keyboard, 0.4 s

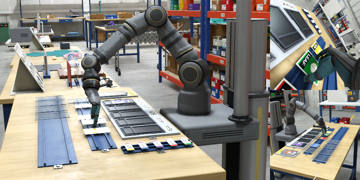R -159 406 1444, -12 99 -4, 22 -1 -98, 41, tips 12 2 105, 13 75 106, 5 37 60. Base. Camera 423, 0 20 98, 100 2 0

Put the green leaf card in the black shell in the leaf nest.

> d28 r19 w57 i1 l3 x15
